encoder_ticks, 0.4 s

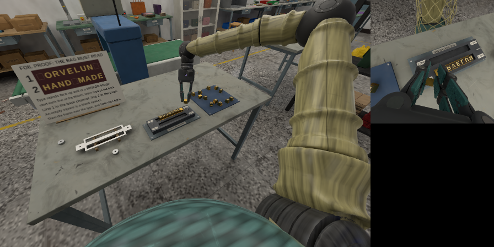R joints 126 41 43 93 -37 -85 -123, 702 -250 103, -44 21 -87, 44 90 -1, 19. Torso joints 513. Base. Camera 126 -30 542, 65 -25 -72, -36 -93 0
3480,2512,2540,3109,1624,1084,648,19,513,0,0,2048

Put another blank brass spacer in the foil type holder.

3543,2482,2505,3252,1719,1389,1050,0,513,0,0,2048
